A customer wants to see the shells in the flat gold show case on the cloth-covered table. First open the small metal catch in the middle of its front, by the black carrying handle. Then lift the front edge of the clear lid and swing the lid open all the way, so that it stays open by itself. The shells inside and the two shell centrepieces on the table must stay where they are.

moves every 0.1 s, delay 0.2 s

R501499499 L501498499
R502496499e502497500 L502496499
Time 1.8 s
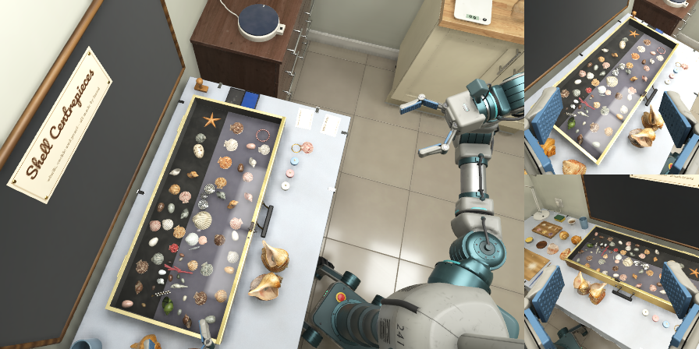C569 R582662338409535478477501597096e655717368 L462680240475551583595494532096e491720155

R502489499e506490499 L502490500e499491502
R502482499e507483498 L502482499e500484502
R502477499e505477499 L502475499e499479503
R502472499e503474499 L502471499e499476504
R501473500e501474499 L501473499e499476504
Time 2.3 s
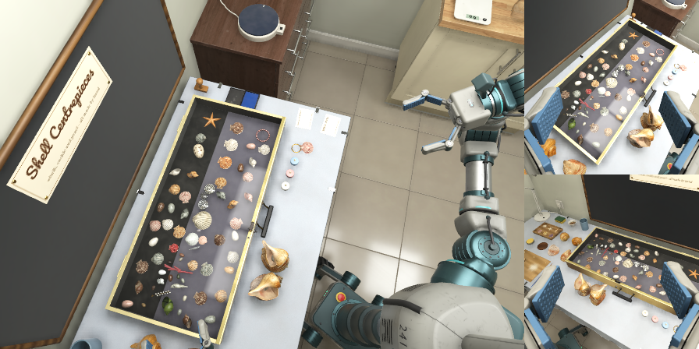C569 R582655338409535478477501597096e657709367 L462673240475551583595494532096e491713155

R501477500e503478499 L500478500e499479501
R501480500e502481500 L501481500e499481500
R502479500e503480499 L501479499e499480500
R501480499e503481499 L501479499e499480500
R501484499e503484500 L502484499e500484499
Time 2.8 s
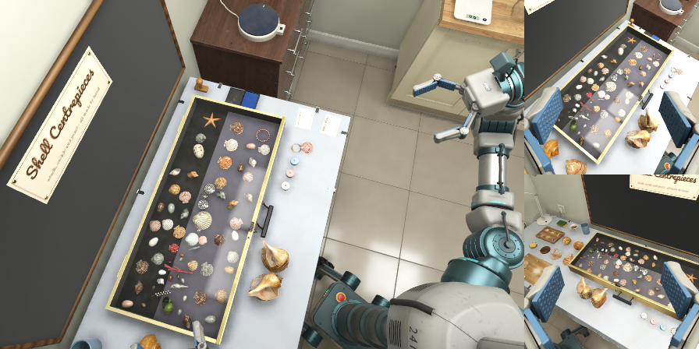C569 R582644338409535478477501597096e659699367 L462662240475551583595494532096e490703156

R501491500e506491499 L502491500e501490497
L501497500
hold
hold
hold
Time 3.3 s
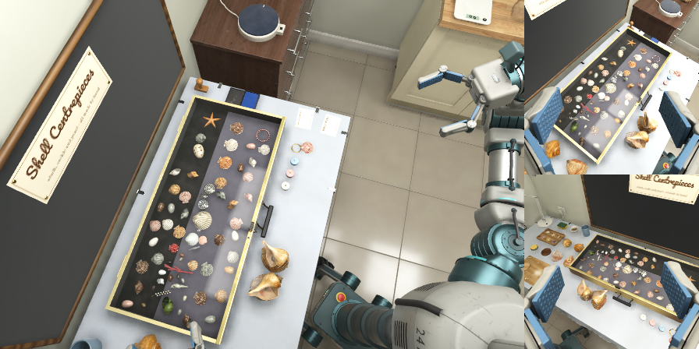C569 R582639339409535478477501597096e661692366 L462657240475551582595494532096e491696154

hold
B504496496
B513488489
R502500503 B523477480
B531468472
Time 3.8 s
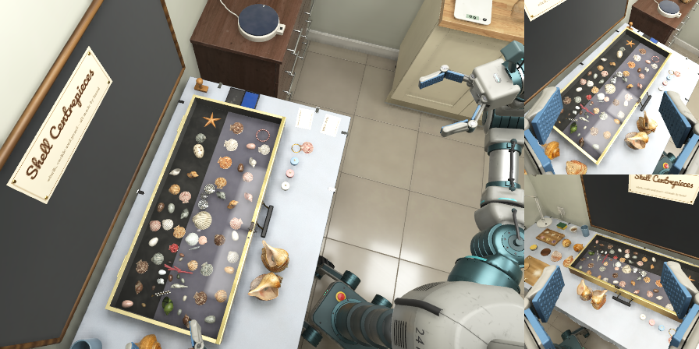C569 R583638339408535480479500598096e663692369 L462657243477550583595494531096e489696160

B538462467
B541459464
B541460464
B538464467
B532470472
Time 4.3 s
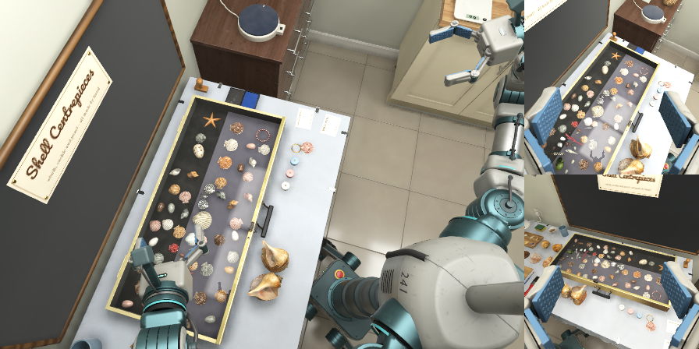C569 R595639375407535491491502600096e679693389 L463657294487551585598494518096e478696206

B524478479
B514488487
hold
hold
hold
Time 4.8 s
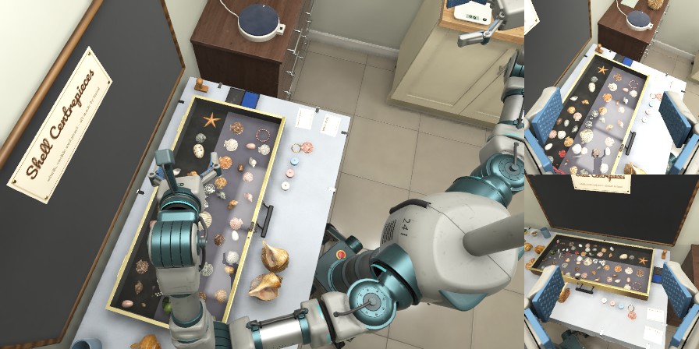C569 R604640391406534497498502600096e684691400 L466657320493551585599494512096e476696227

hold
hold
hold
hold
hold
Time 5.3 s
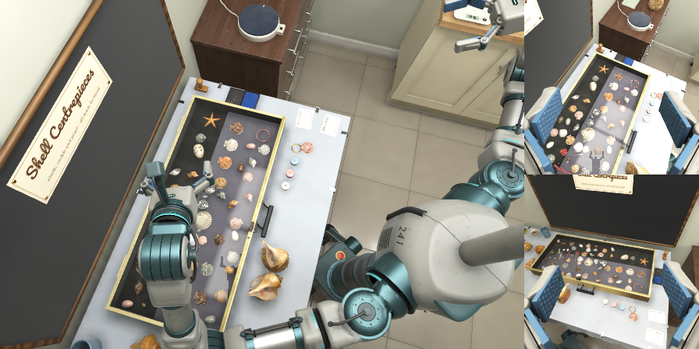C569 R601639388406535498498501600096e685692399 L463657316493551586599494512096e475696227

hold
hold
R497503497 L496502496 B500500500
R494508496500500499495 L492505492499500501500
R490514494499501498500 L488508487498499503500
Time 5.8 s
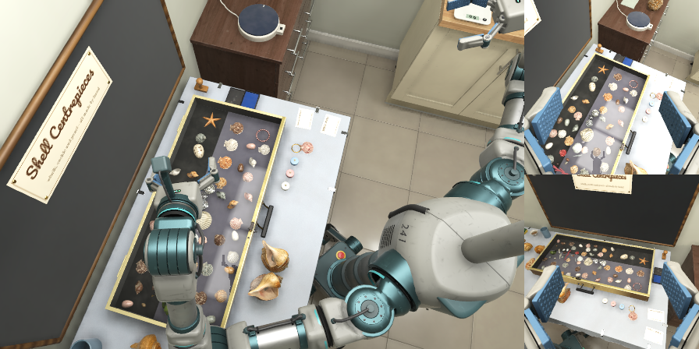C569 R603639389406534498498501600096e686692400 L465657317493551586599494512096e475696228

R485521492498501497490 L483512481498499504497
R478529492498501495500 L477518475497499505500
R472533493498501494493 L471522470496499506497
R466535496497501494500 L468525467495499506500
R463535499497502494493 L467526466495498506500
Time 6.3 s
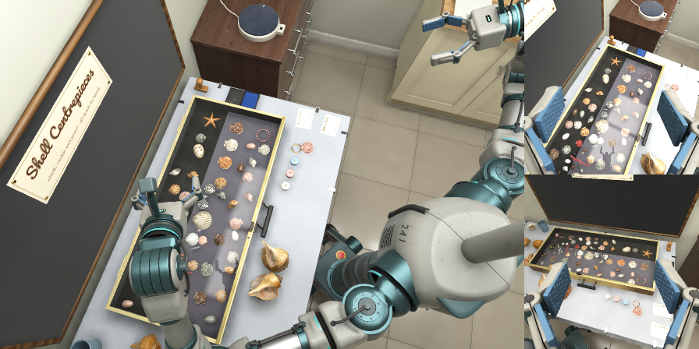C569 R594652386409540498500504600083e686695400 L455665308488554583599502513092e478698218

R462534501497502494500 L468527467495498506500
R462534501497501494494 L470527466495499506496
R462535500497501495500 L472527465495499507500
R463535499498502495495 L473528465495498507500e522478476
R465536496498502495500 L474528466496498507500e517488483
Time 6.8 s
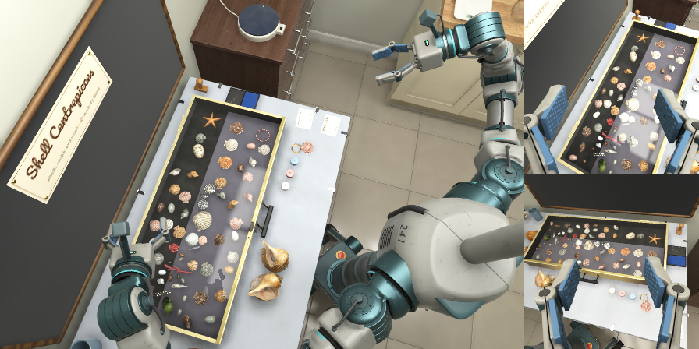C569 R572671386414551497503510599067e674700404 L436680290479559578598515515087e490691197

R466538494498502496495 L474529466496498507496
R467539492498502496500 L476531466495498507500
R469539490498501496495 L478531466494498507500
R472540487498501496500 L479532466494498507500
R474541485498502496496 L481533467495499507496
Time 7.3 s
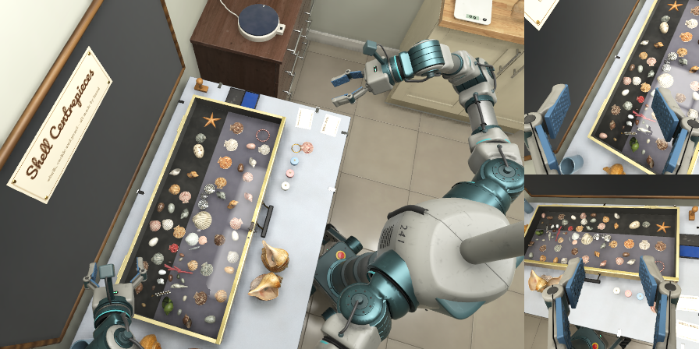C569 R552693383419558497506514599055e658707407 L421698271469562572594529516083e500683187

R477542482498502496500 L484535468495499507500
R479542480499501496495 L487536468494498508500
R482543478499501496500 L490537468494498508500
R484544477498501496495 L493539469494498508495
R487544475498501495500 L497541471494497509500
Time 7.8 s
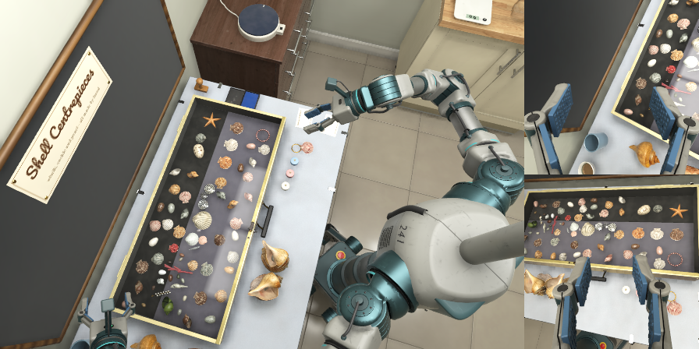C569 R537717373424564496510517598044e644718405 L410718253458564565589544515079e505682183

R490543473498502495494 L502542473493497510500
R494542472498502496500 L508542476493498509500
R497542471497501496494 L513542478493498509495
R499542470497501495500e485521486 L518542482493498510500
R499543469497502494493e484520485 L523541485493498510497
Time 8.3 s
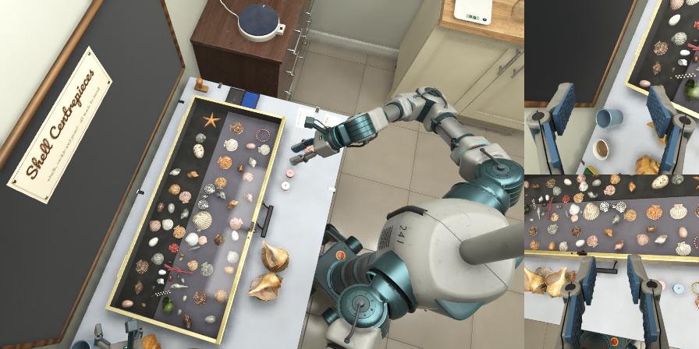C569 R530744356430571495514521597028e633734398 L410745237443562554578561512070e511683178

R498543471498502494500 L528540489494498509500
R496542472498501494493 L532539492494498509500
R492543473497501494500 L536537496493498509500
R487543476497502494494 L538535499494498509495
R483542478497502494500 L539533501494498509500
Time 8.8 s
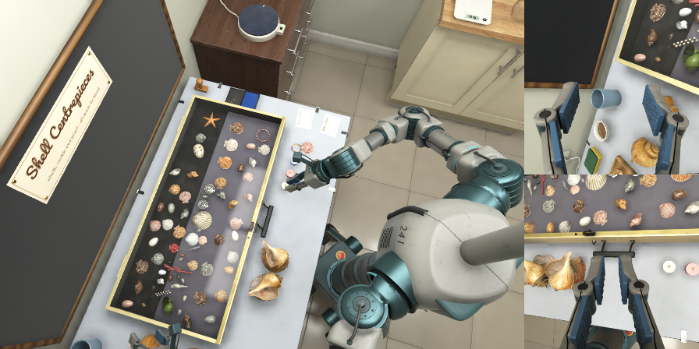C569 R527766342438578493519524595014e626743390 L423767231431557544566575507067e514684176

R481541479497501495500 L540531502494498509500
R480541481497501495500 L542528504494498508500
R481540483498501496493 L544524507495498508496
R482537487498501497500 L546519508495498508500
R484535489499501498500 L548514511495498508500
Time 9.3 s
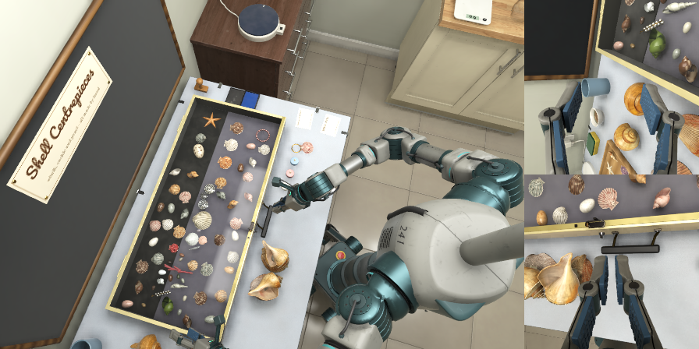C569 R517790330447584490525527593005e616753377 L445785232421550535553585500060e506685181

R486532492499501499500e486505483 L547509512495498508500
R489528495 L545506512495498508497
R491522498 L539502511496498507500
R493517499 L532500510497499505500
R496511499 L522499507498499504500
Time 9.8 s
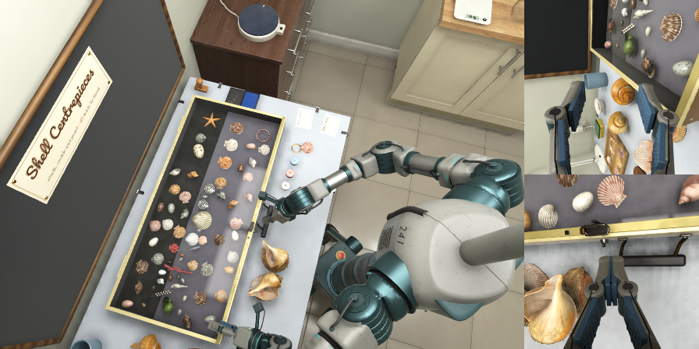C569 R508810324450586489527528592000e608757367 L471792238413541528541591492055e495699190

R498506499 L513499504
R500502500 L507499503500500501500
hold
hold
L501498500
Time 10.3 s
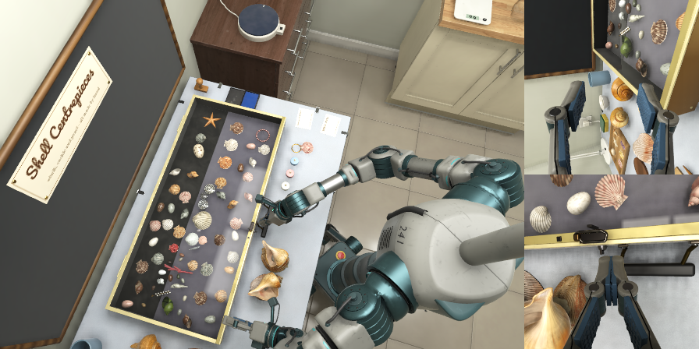C569 R505815324450586489527528592000e606759363 L479792240411538526536593490055e491708197

hold
hold
R502498500 L502497500
R502497500
R502497500 L502497500
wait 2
R500503498
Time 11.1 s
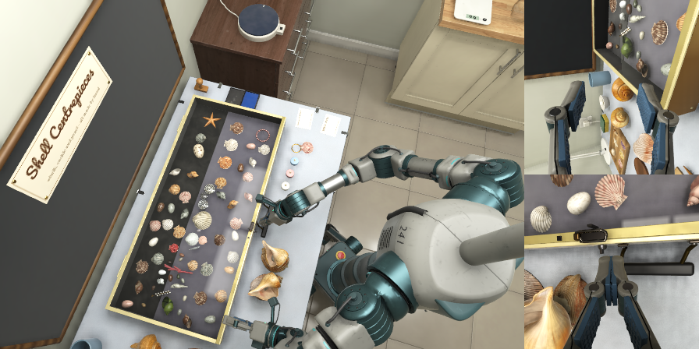C569 R506814324450586489527528592000e606759363 L479792240411538526536593490055e491708196

R499509496
R498515494500499500500
R497519493
R497519493
R497516493
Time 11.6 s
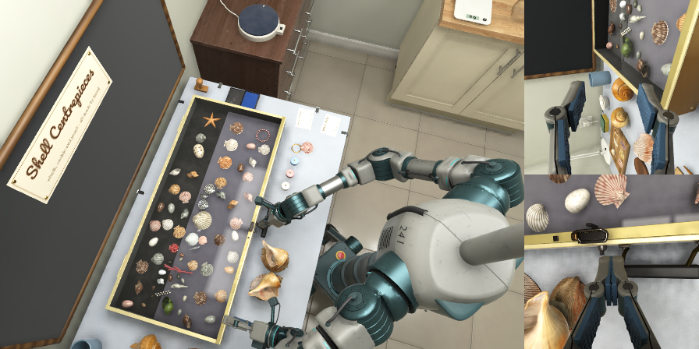C569 R505819323450586489526528592000e605760361 L479792240411538526536593490055e491708196

R499510494
R500504494
R500502495
R500501494
R500502493
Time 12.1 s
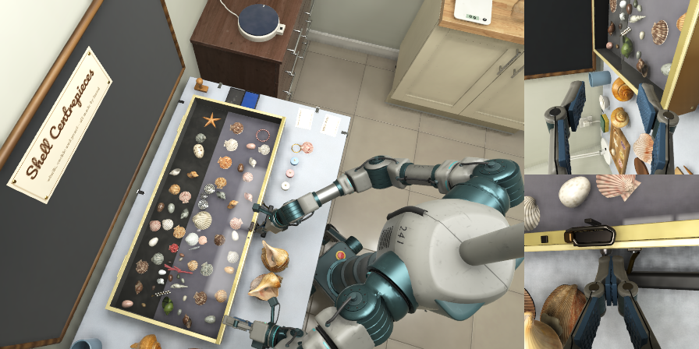C569 R503827319450586488526528592000e603761355 L479792240411538526536593490055e491708196

R499503493
R499504492498500500500
R499504492497500501500
R498503492497499501500
R498503493497499500500
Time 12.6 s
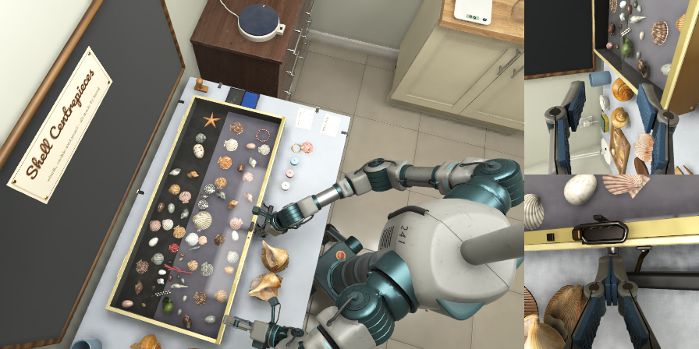C569 R502828316449585488526529592000e602762352 L480792241411538526536593490055e491708197

hold
hold
R499503496
hold
hold
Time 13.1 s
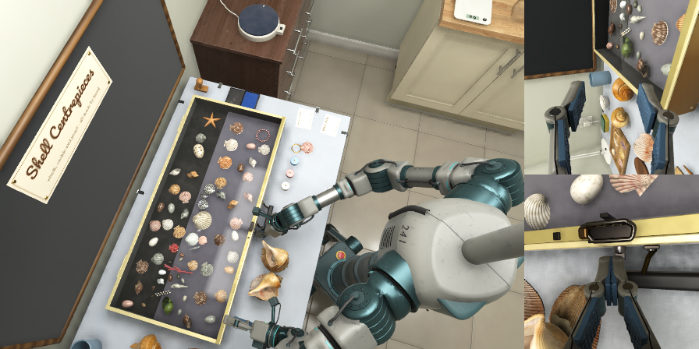C569 R502828315448584486526531591000e602762352 L480792240411538526536593490055e491708196

R500500497
R501498498
R501493499500499500500
R502487501501500500500
R502478506502500499500
R502471509504500499516
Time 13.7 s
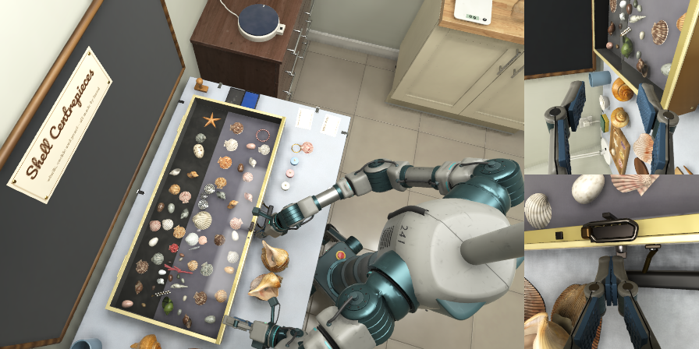C569 R502827315449585485526531591000e602762352 L479792240411538526536593490055e491708196

R498471508508500501500
R494476506512501502537
R491480503515501502500e480485498
R489484502516501503519e475480498
R488489503514501503500e476480496
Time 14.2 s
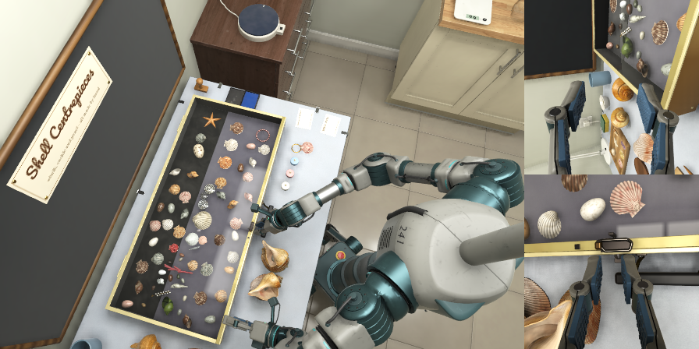C569 R501814318448585496526520594029e601759356 L479792240411538526536593490055e491708196

R489495504510501502500e479483493
R492500503505500501500e485488493
R495503502e490492495
R498502501
hold
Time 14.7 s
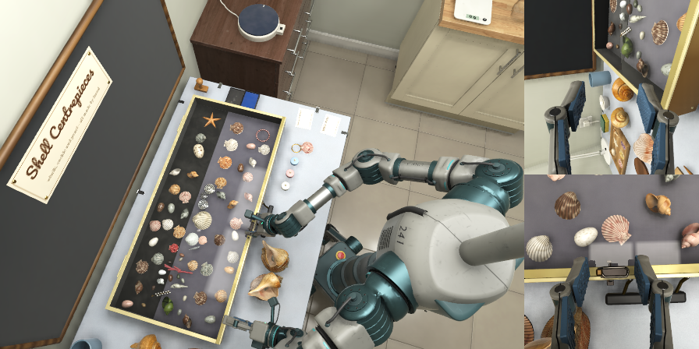C569 R494811320445582515527500596048e590750355 L479792240411538526536593490055e491708197

hold
R502499500
R502501500
R503502500501501501500e496496498
R503503500e494494499
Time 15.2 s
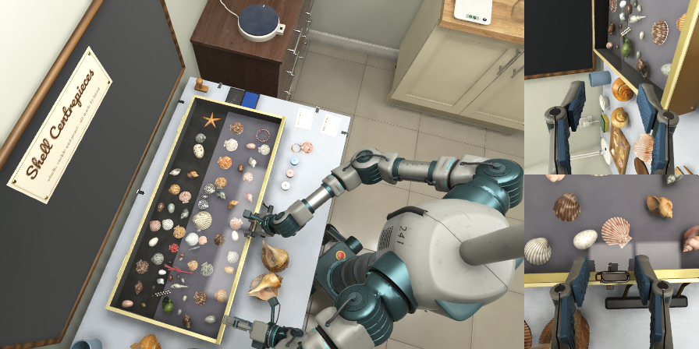C569 R493812320445582515527500596048e589749355 L479792240411538526536593490055e491708197

R501502500500500500500e494495498
R501502500
R501502500
R502502500
R502498500
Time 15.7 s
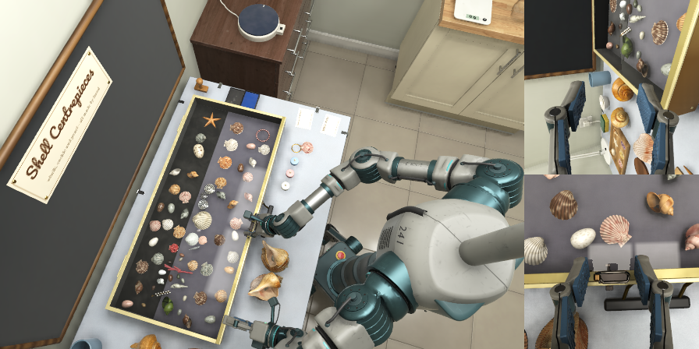C569 R494815320445582516528500596048e588747355 L479792240411538526536593490055e491708196

hold
hold
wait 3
R502499499
R502499499500500500460
R502499499500500500460
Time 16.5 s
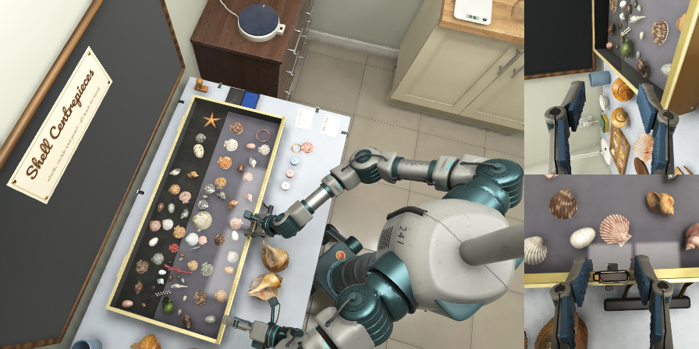C569 R494815320445582516527500596048e588747355 L479792240411538526536593490055e491708196

R501500501500500500460
R501500500500500500490
R501500500500500500490
R501499500500500500490
R501497500500500499500
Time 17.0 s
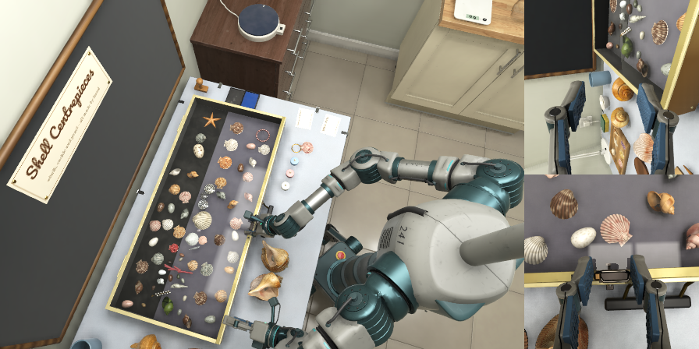C569 R494814320445582516528500596039e588747355 L480792240411538526536593490055e491708196

R501493500500500498500
R500488500500500498500
R500481501499500497500
R499476501499500496500
R498472501499500495500
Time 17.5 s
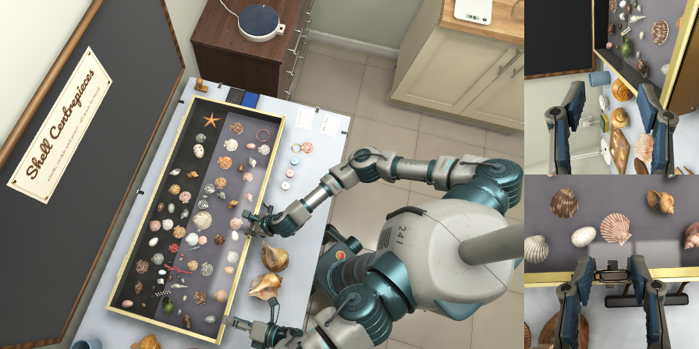C569 R494812320448584515527500596039e587746355 L479792240411538526536593490055e491708196

R496467502499500494500
R495466502498500494500
R494467502499501494500
R495474502499501496500
R497482501500500498500
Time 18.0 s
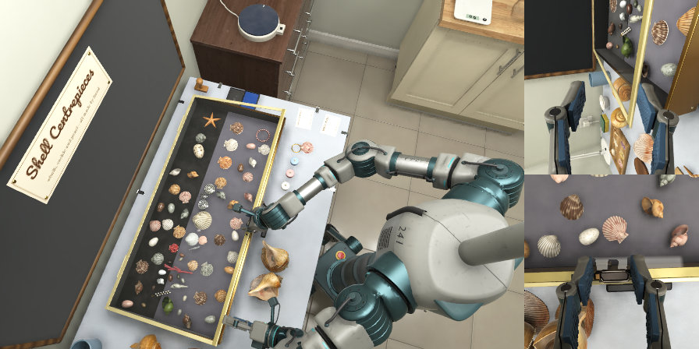C569 R492798321460591511527500596039e582738357 L479792240411538526536593490055e491708196

R499489501500500500500
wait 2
R500495500
L501498500
L497500501
L492501503
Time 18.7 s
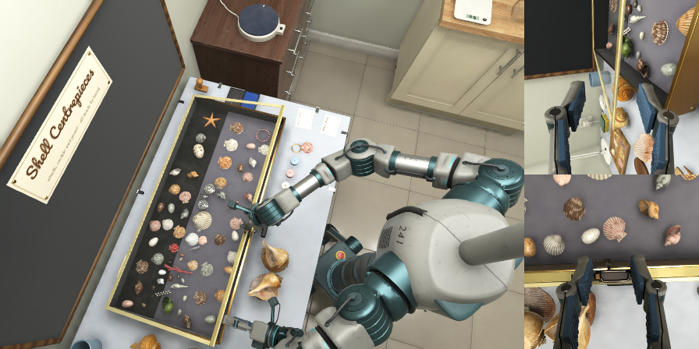C569 R491793321464593510527500596039e580734356 L479792240411538526536593490055e491708196

L486503505
L480506506
L477506507
L479504507
L485501505
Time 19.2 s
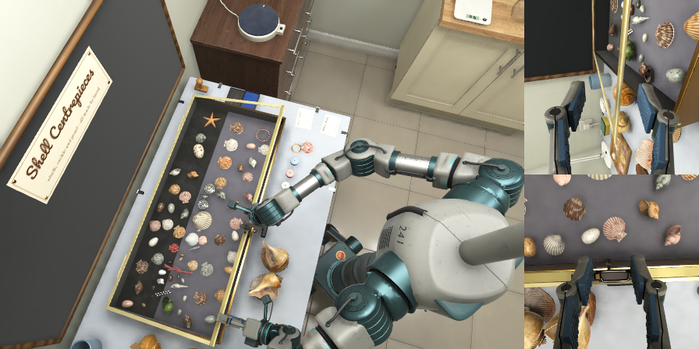C569 R491793321464593510527500596039e580734356 L473794242411537526536593490055e491707197

L490497503499500500500
L495493501
L499492500
L500493500
L501495501
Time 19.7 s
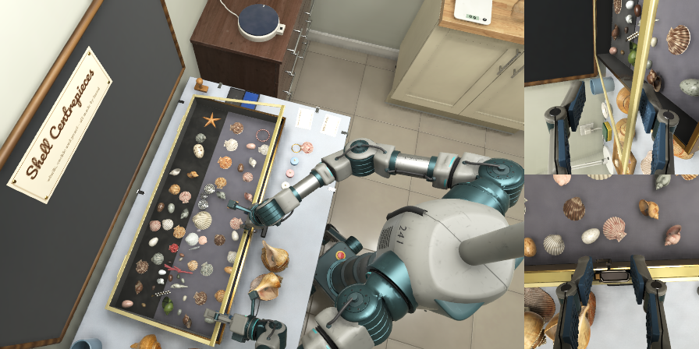C569 R491793321464593510527500596039e580734356 L464795245411538525536593490055e491706196

hold
L501497500
hold
hold
R502498500500500500500
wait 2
L502497500500500500497
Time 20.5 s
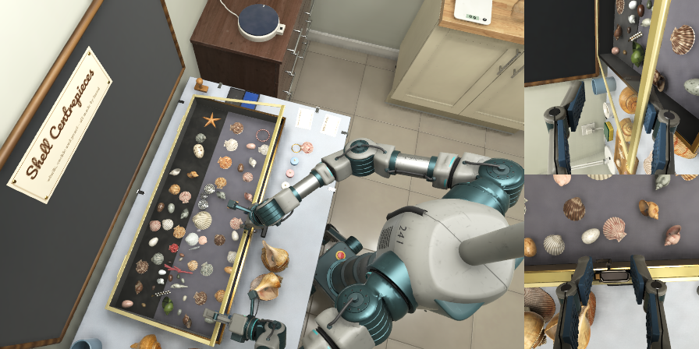C569 R491793321464593510527500596039e580734356 L464793245411538525536593489056e492705195

R502498500 L501497500500500500497
hold
L501497500
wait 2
R502498500500500500513
hold
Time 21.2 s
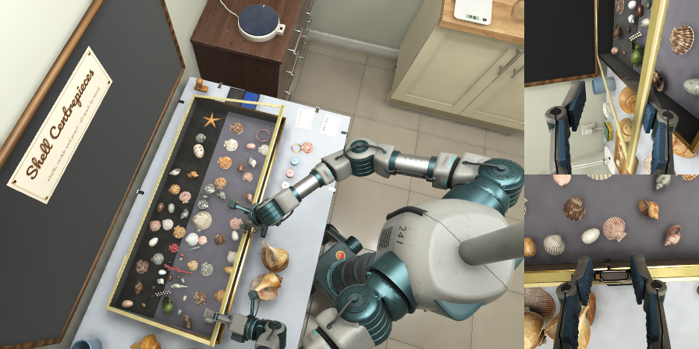C569 R491793321464593510527500596039e580734356 L464793245411538525536593489054e491705196

hold
hold
R502496500
R503491500500500501500
R509484500500499502508
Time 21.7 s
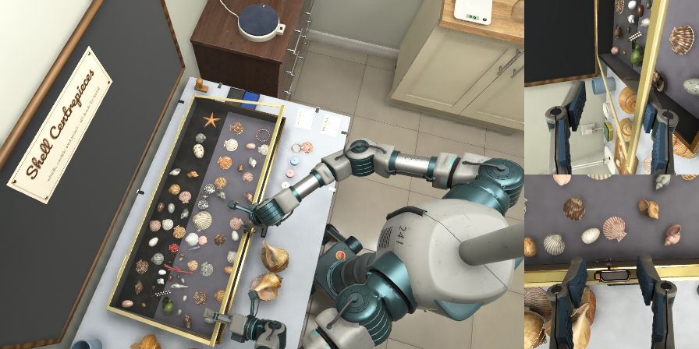C569 R491793321464593510527500596052e580734356 L464793245411538525536593489054e491705196

R519480501501498503500
R530480504501497505523
R540481507501495508500
R545482510502494510522 L500493500
R546483510502493510500 L498487501
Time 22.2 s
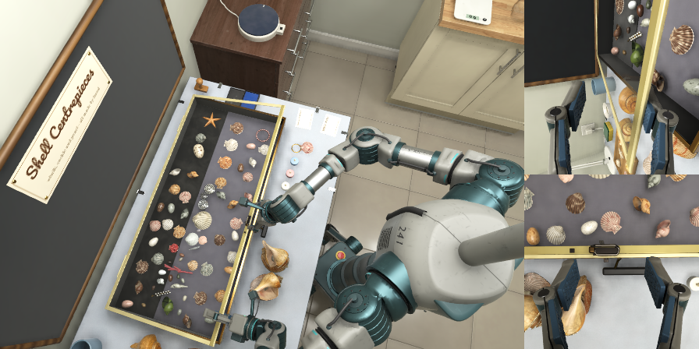C569 R500784322457590510523500597075e585733366 L464793245411538525536593489054e491705196

R539487508502494507513 L495477502500500499500
R528491505501496505500 L490464503500500498500
R515495503 L484454505500500498500
R507498501 L480449506500500498500
L476448507499500498496
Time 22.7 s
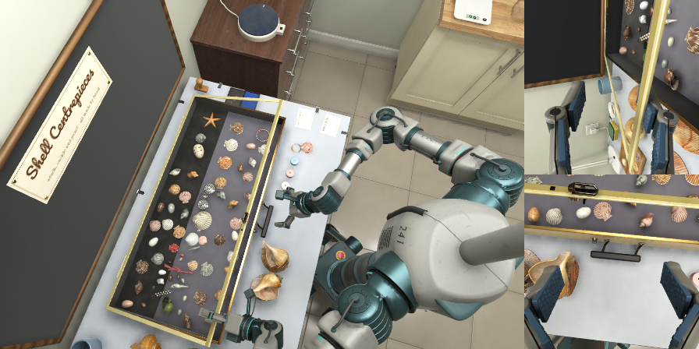C569 R520777326443582508514500599096e602734383 L461782246412540525539592489054e496697190

L472449508499500498500e528474481
L468450509500500499500
L466452510500500499500
L464455510500500499497
L462457510500500499500e496477510
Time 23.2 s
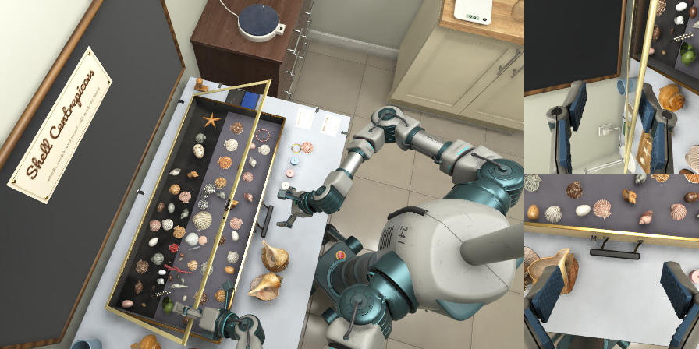C569 R520777326443582508514500599096e603734384 L447756250415546524545589487052e511681179

L459460511499500499497e489470517
L457462511499500498500e486470523
L456465511500500498500e485469527
L455468511500500499500e482469534
L454471511499500499500e481468541
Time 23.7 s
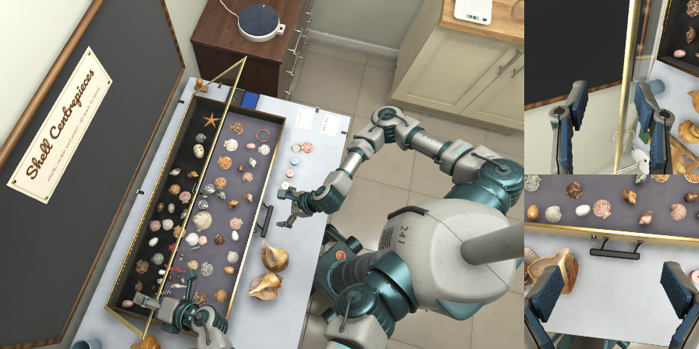C569 R520777326443582508514500599096e603734384 L426736256417551524549586486049e509667185

L452474511499500498500e481466550
L451477512499499498500e480468559
L451480512499500498500e479476566
L451483512499500498500e479488567
L452487512499500498500
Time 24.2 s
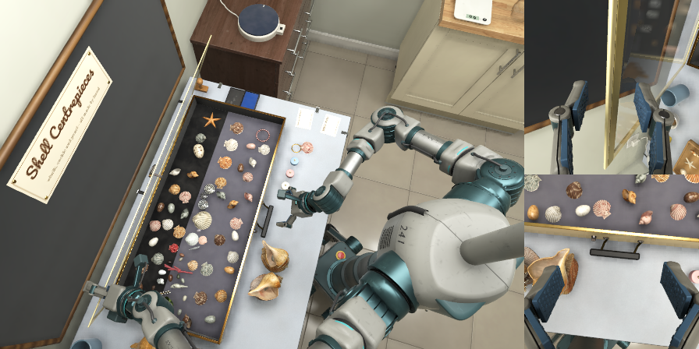C569 R520777326443582508514500599096e603734384 L400723263420556523554583485049e499648210

L455490512499500499500
L461493510
L468495508500499499500e482523538
L475496506e483525529
L481497505499500500500e486525519
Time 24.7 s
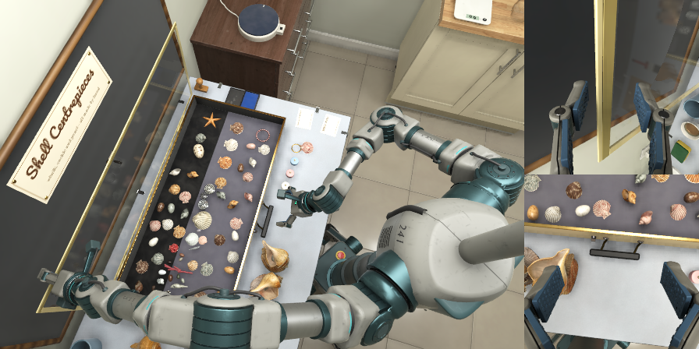C569 R520777327443582508514500599096e603734384 L375718270423559522557580484048e489647244

L485498504e487524513
L487498503500500500500e489523510
L490498502e490521507
L492499502e491520505
L494499502e492520504
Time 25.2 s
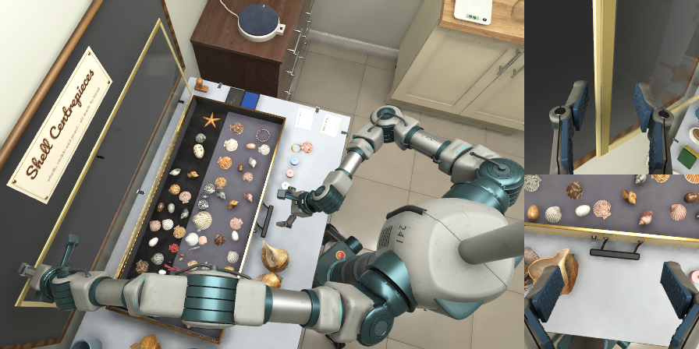C569 R520777326443582508514500599096e603734384 L364718274424561522559579483048e482658255

L496498501500500500500e493518503
L498498501e494515501
Le496511501
hold
hold
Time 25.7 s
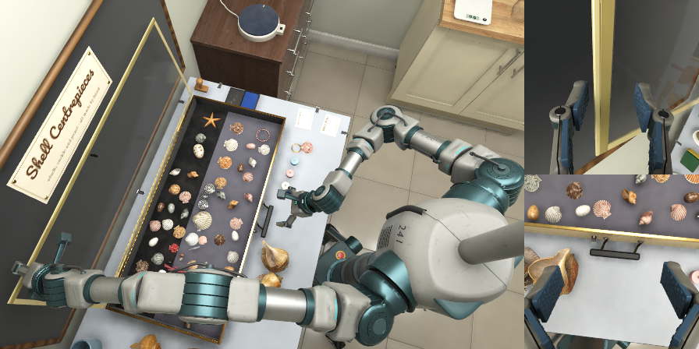C569 R520777326443582508514500599096e603734384 L360719275424562522559579483048e480665256

hold
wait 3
L504497499
hold
hold
hold
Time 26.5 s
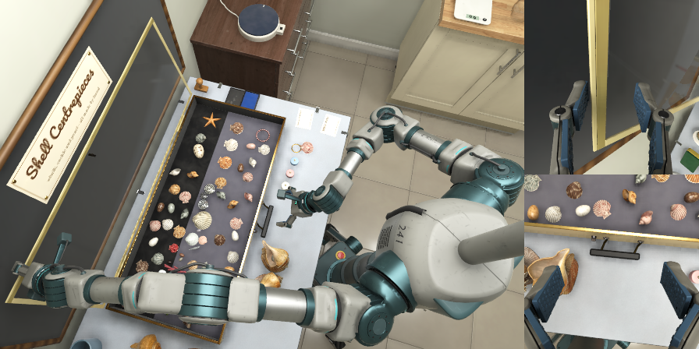C569 R520777326443582508514500599096e603734384 L360719274424561522559579483048e480664256

L506495499
L509492498e501496497
L512487497e504490494
L516483496500500500503e507484494
L521482496e510479494
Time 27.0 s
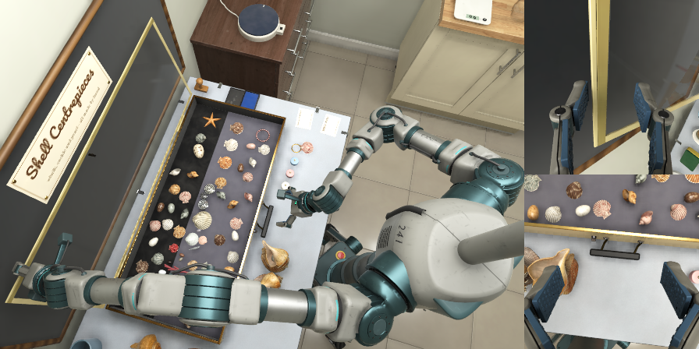C569 R520777327444582508514500599096e603734384 L361717274424561522559579483048e481662255

L526485495500500500515e513477491
L534491491e517473486
L542497489500500499519e520472480
L548501488
L551504487500500499521
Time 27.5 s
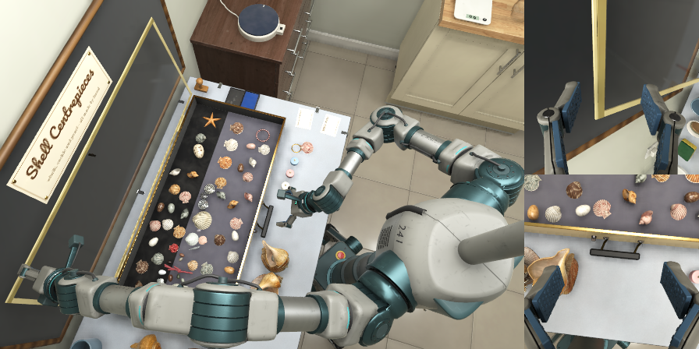C569 R520777327444582508514500599096e603734384 L373710271424561522559579483063e489646248

L549504487
L544504489500500499511
L533503492
L521501495
L510500498
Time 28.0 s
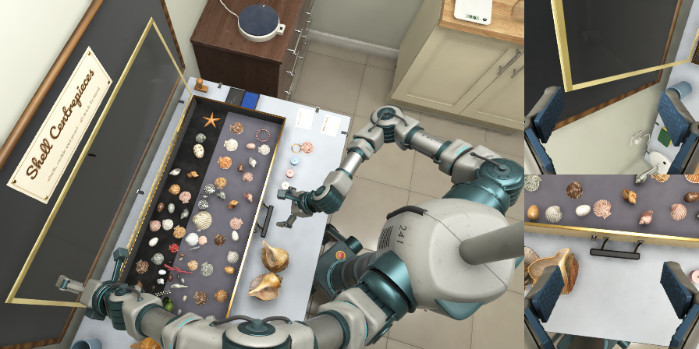C569 R520777326443582508514500599096e603734384 L400713263424561522559579484096e505632231

L504500499
hold
hold
hold
hold
